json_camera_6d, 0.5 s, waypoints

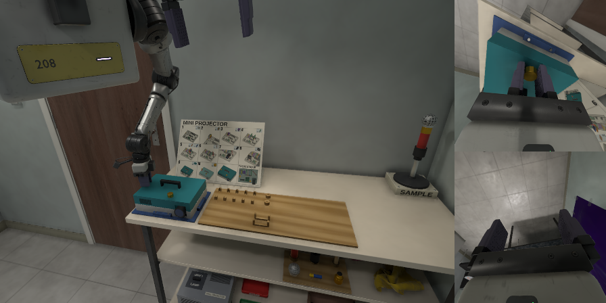R -22 -178 370, 16 86 47, 96 -3 -27, 94. L -346 128 1054, 4 91 41, 1 -41 91, 22. Base. Camera 640, -4 -91 -41
{"right": {"position": [-0.022, -0.178, 0.370], "rotation": [0.221, -0.501, 0.837, 0.961, -0.032, -0.273], "gripper": 0.094}, "left": {"position": [-0.346, 0.128, 1.054], "rotation": [-0.999, 0.034, 0.022, 0.006, -0.409, 0.913], "gripper": 0.022}, "base": [0.000, 0.000, 0.000]}

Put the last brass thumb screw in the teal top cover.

{"right": {"position": [-0.022, -0.178, 0.370], "rotation": [0.221, -0.501, 0.837, 0.962, -0.032, -0.273], "gripper": 0.094}, "left": {"position": [-0.346, 0.132, 1.056], "rotation": [-0.999, 0.033, 0.022, 0.007, -0.410, 0.912], "gripper": 0.016}, "base": [0.000, 0.000, 0.000]}
